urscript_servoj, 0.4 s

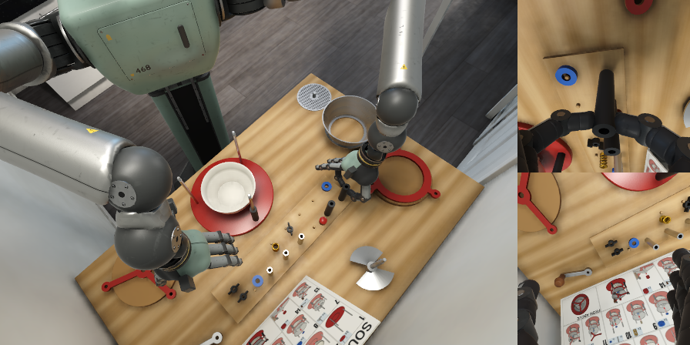R joints 126 9 -124 76 -72 41 64, 604 -77 284, 0 0 -100, 0 100 0, 126, tips 0 -75 145, 23 74 147, 0 74 147, -23 74 147. L joints 109 60 -125 102 -59 15 -38, 521 325 88, 5 -25 -97, 98 18 0, 14, tips 0 17 128, 23 -92 138, 0 -14 130, -23 -92 138. Torso joints 778. Base. Camera 745 38 873, -42 10 -90, 37 92 -7
servoj([2.1935, 0.1488, -2.1579, 1.3274, -1.2573, 0.7091, 1.1084]) # right
rq_move(0) # right
set_thumb([0.000, -0.075, 0.145]) # right
set_index([0.023, 0.074, 0.147]) # right
set_middle([0.000, 0.074, 0.147]) # right
set_ring([-0.023, 0.074, 0.147]) # right
servoj([1.9060, 1.0518, -2.1735, 1.7778, -1.0316, 0.2566, -0.6614]) # left
rq_move(227) # left
set_thumb([0.000, 0.017, 0.128]) # left
set_index([0.023, -0.092, 0.138]) # left
set_middle([0.000, -0.014, 0.130]) # left
set_ring([-0.023, -0.092, 0.138]) # left
set_torso([0.778])
set_base([0.000, 0.000, 0.0000])

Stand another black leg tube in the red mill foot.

servoj([2.1931, 0.1481, -2.1584, 1.3260, -1.2572, 0.7096, 1.1078]) # right
servoj([1.9328, 1.0579, -2.1606, 1.7872, -1.0648, 0.2715, -0.6560]) # left
rq_move(254) # left
set_thumb([0.000, 0.011, 0.125]) # left
set_index([0.023, -0.084, 0.143]) # left
set_middle([0.000, -0.004, 0.126]) # left
set_ring([-0.023, -0.080, 0.144]) # left
set_base([0.000, 0.000, 0.0003])
